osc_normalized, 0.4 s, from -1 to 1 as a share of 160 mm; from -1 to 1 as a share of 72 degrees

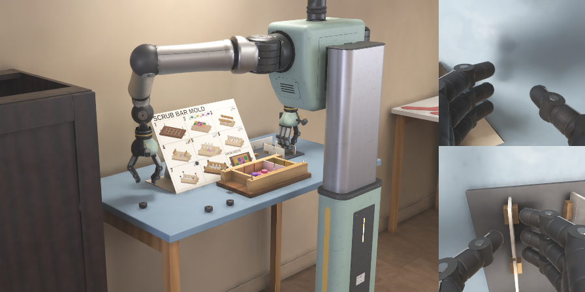R 440 -326 888, 1 0 -100, 1 100 0, 17, tips 0 -18 145, 23 17 147, 0 17 147, -23 17 146. L 455 414 911, -1 0 -100, 54 84 -1, 36, tips 0 28 145, 23 -26 146, 0 -26 146, -23 -26 146. Base. Camera -1257 1611 1638, 71 -64 -28, -67 -74 -1

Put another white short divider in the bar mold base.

[0.000, 0.000, 0.000, 0.000, 0.000, 0.000, 0.85, 0.000, 0.031, 0.002, 0.000, -0.030, 0.000, 0.000, -0.027, -0.001, 0.000, -0.027, -0.003, 0.000, 0.000, 0.000, 0.000, 0.000, 0.000, 0.42, 0.000, 0.000, 0.000, 0.000, 0.000, 0.000, 0.000, 0.000, 0.000, 0.000, 0.000, 0.000, 0.000, 0.000, 0.000]
